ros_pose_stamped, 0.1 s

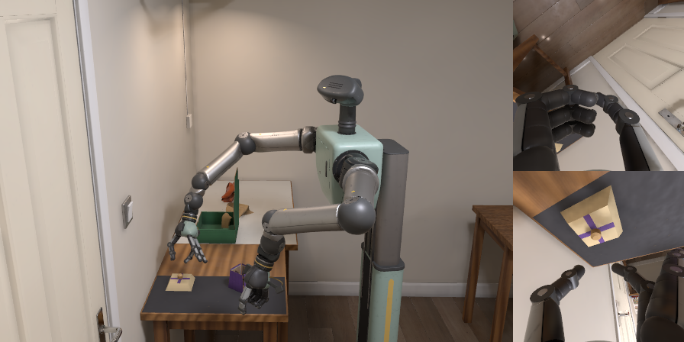R 687 -49 116, 26 49 -84, -88 47 0, 40, tips 0 -30 145, 23 99 132, 0 28 146, -23 98 133. L 467 400 156, 40 14 -91, 61 69 38, 0, tips 0 0 145, 23 -11 108, 0 -11 108, -23 -11 108. Base. Camera 569 1810 1073, -9 -95 -31, -99 10 0
right_pose: {position: {x: 0.6867, y: -0.0487, z: 0.1163}, orientation: {x: -0.495, y: 0.820, z: 0.148, w: 0.246}}
right_gripper: {position: 0.0401}
right_thumb: {thumb_x: 0.0000, thumb_y: -0.0303, thumb_z: 0.1449}
right_index: {index_x: 0.0230, index_y: 0.0995, index_z: 0.1319}
right_middle: {middle_x: 0.0000, middle_y: 0.0276, middle_z: 0.1463}
right_ring: {ring_x: -0.0230, ring_y: 0.0984, ring_z: 0.1329}
left_pose: {position: {x: 0.4671, y: 0.3996, z: 0.1561}, orientation: {x: 0.364, y: 0.906, z: 0.143, w: 0.161}}
left_gripper: {position: 0.0000}
left_thumb: {thumb_x: 0.0000, thumb_y: 0.0004, thumb_z: 0.1451}
left_index: {index_x: 0.0230, index_y: -0.0109, index_z: 0.1083}
left_middle: {middle_x: 0.0000, middle_y: -0.0109, middle_z: 0.1082}
left_ring: {ring_x: -0.0230, ring_y: -0.0110, ring_z: 0.1083}
base: {forward: 0.0000, left: 0.0000, turn_left: 0.000}

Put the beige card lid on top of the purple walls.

right_pose: {position: {x: 0.6859, y: -0.0490, z: 0.0959}, orientation: {x: -0.495, y: 0.820, z: 0.149, w: 0.245}}
right_gripper: {position: 0.0402}
right_thumb: {thumb_x: 0.0000, thumb_y: -0.0306, thumb_z: 0.1448}
right_index: {index_x: 0.0230, index_y: 0.1035, index_z: 0.1281}
right_middle: {middle_x: 0.0000, middle_y: 0.0275, middle_z: 0.1462}
right_ring: {ring_x: -0.0230, ring_y: 0.1015, ring_z: 0.1300}
left_pose: {position: {x: 0.4672, y: 0.3996, z: 0.1560}, orientation: {x: 0.364, y: 0.906, z: 0.144, w: 0.161}}
left_gripper: {position: 0.0002}
left_thumb: {thumb_x: 0.0000, thumb_y: 0.0000, thumb_z: 0.1450}
left_index: {index_x: 0.0230, index_y: -0.0113, index_z: 0.1091}
left_middle: {middle_x: 0.0000, middle_y: -0.0115, middle_z: 0.1078}
left_ring: {ring_x: -0.0230, ring_y: -0.0113, ring_z: 0.1091}
